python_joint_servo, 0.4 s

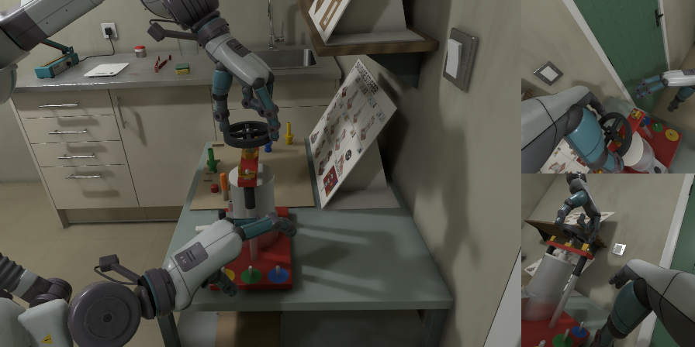R joints 86 67 -69 104 39 1 47, 823 -255 974, 54 51 -67, 63 28 72, 119, tips 21 -14 152, 30 130 154, 6 130 154. L joints 148 24 -112 93 89 -52 47, 809 -64 1129, 0 0 -100, -90 45 0, 60, tips 22 -4 153, 22 -113 155, 8 -55 79. Torso joints 407. Base. Camera 875 -734 1419, -6 86 -51, 100 4 -6
right.servo_j([1.494, 1.174, -1.199, 1.809, 0.674, 0.026, 0.812])
right.gripper.move(0.119)
right.move_thumb(0.021, -0.014, 0.152)
right.move_index(0.030, 0.130, 0.154)
right.move_middle(0.006, 0.130, 0.154)
left.servo_j([2.589, 0.420, -1.960, 1.630, 1.556, -0.899, 0.817])
left.gripper.move(0.060)
left.move_thumb(0.022, -0.004, 0.153)
left.move_index(0.022, -0.113, 0.155)
left.move_middle(0.008, -0.055, 0.079)
torso.move(0.407)
base.move(0.000, 0.000, 0.000)

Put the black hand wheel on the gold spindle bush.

right.servo_j([1.491, 1.174, -1.197, 1.809, 0.674, 0.026, 0.811])
right.move_middle(0.006, 0.130, 0.155)
left.servo_j([2.563, 0.438, -1.935, 1.617, 1.607, -0.871, 0.657])
left.gripper.move(0.044)
left.move_thumb(0.023, -0.028, 0.153)
left.move_index(0.024, -0.088, 0.155)
